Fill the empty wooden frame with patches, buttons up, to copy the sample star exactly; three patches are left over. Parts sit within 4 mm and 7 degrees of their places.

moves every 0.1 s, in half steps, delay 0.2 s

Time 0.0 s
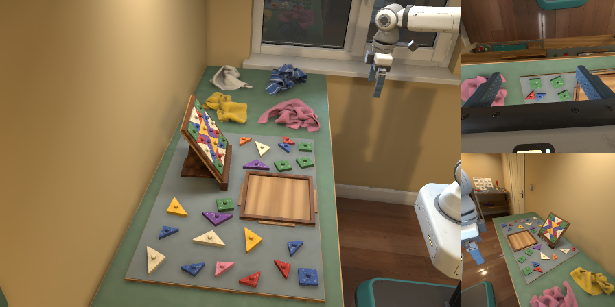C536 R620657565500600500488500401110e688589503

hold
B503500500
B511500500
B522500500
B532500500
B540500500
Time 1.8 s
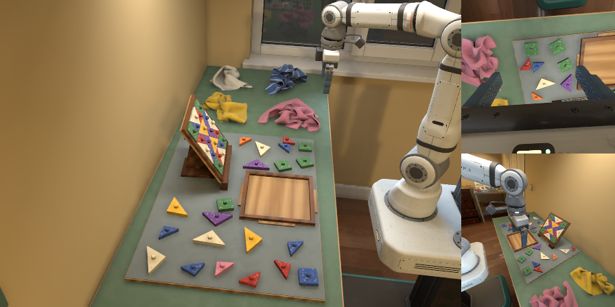C536 R581657570500600500488500401110e649589508

hold
R490506480500500500460 B500500500
R476512457500500500460
R462518435500498500460
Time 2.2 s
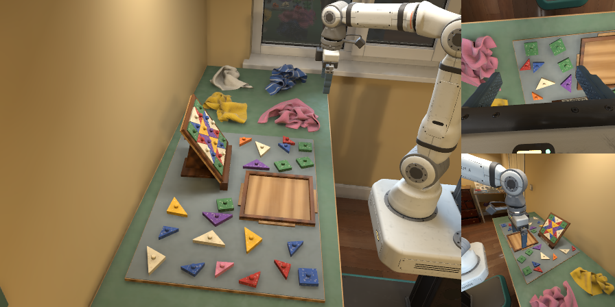C536 R581657570500600500488500401110e649589508

R454522422500498500460
R448526412500498500460
R445528406500498500460
R445530406500498502460
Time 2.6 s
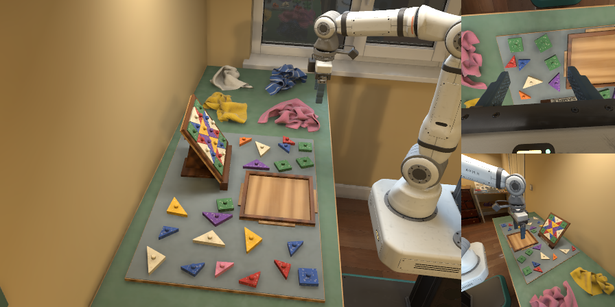C536 R572661555500600500489500401080e650589506

R445532406498498502460
R445532406498498502468
R445534406
R445536406500498500500
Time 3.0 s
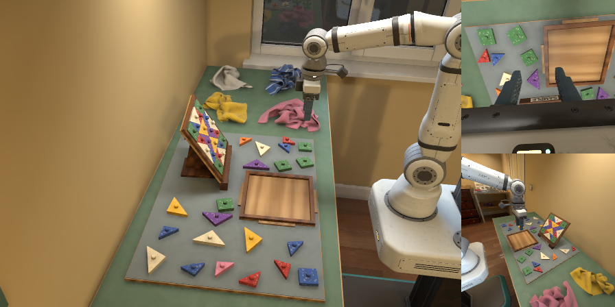C536 R561668534500600500490500400044e648589507

R445536406
R445538408498498502500
R447538408498498502500
R447540408498498502500
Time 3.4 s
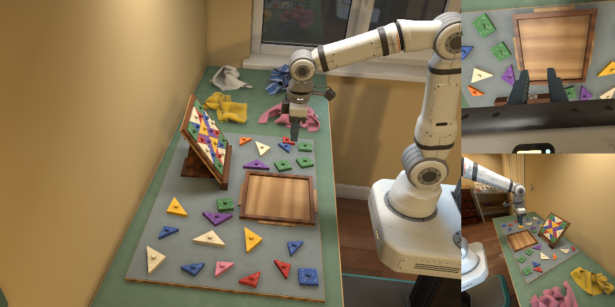C536 R550676514501600501491501400026e639590507

R445542408
R447544408500498502500
R448546410
R448550410498498500500
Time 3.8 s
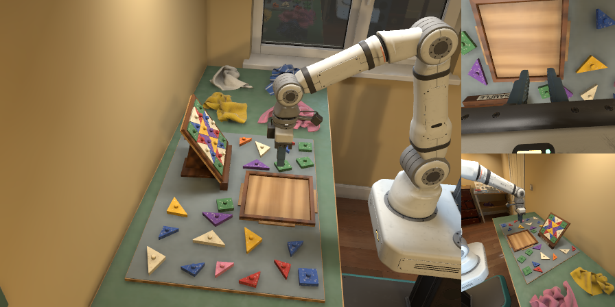C536 R539684494500600500493500400026e626592504

R448552412498496500500
R447556414
R451560417
R457562428500498502500
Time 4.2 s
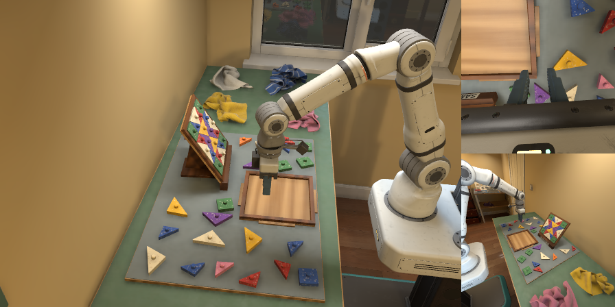C536 R528695475501600500495500400026e611598497

R466562442
R479552463
R489538484
R495520495
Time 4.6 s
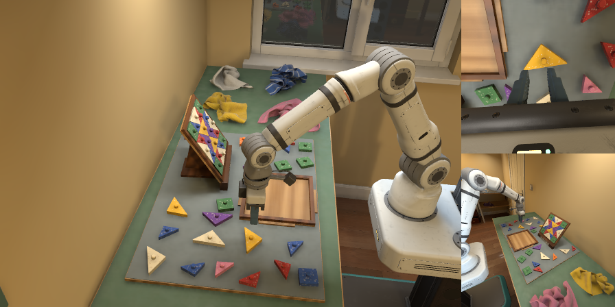C536 R521707461501600501496501400026e598606488

hold
hold
hold
hold
R500518498
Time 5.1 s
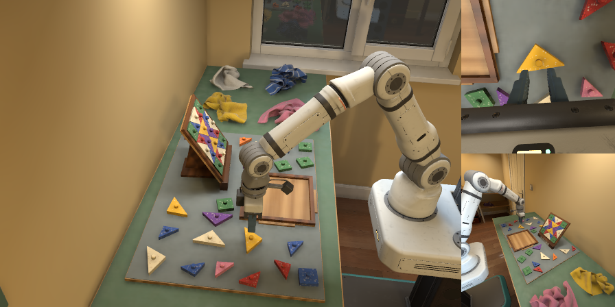C536 R519712459500600500496500400026e595608487

R502536498
R502542498
R502540498
R502532500
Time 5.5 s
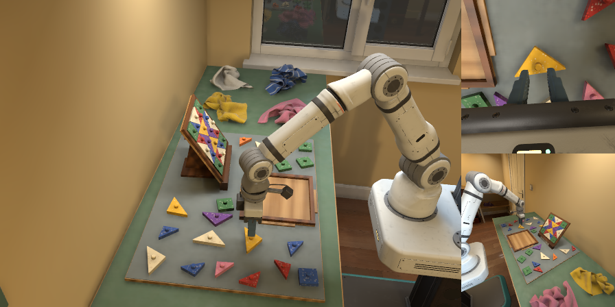C536 R519716459500600500496500400026e594609486

R500522500
R500510500
R500504500
hold
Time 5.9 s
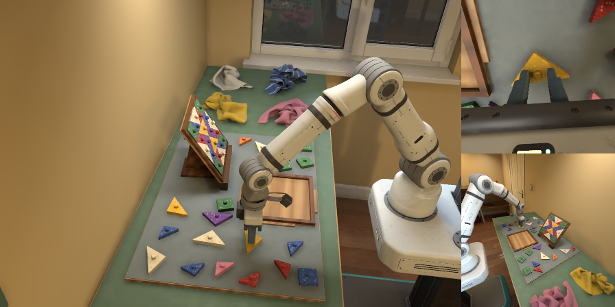C536 R520723459500600500496500400026e591611485

hold
hold
R500500500500498500482
hold
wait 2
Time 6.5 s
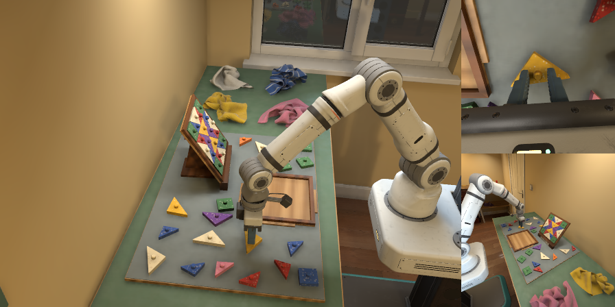C536 R520723459500600500496500400026e591612485

hold
hold
R502486500
R502462500500500500496
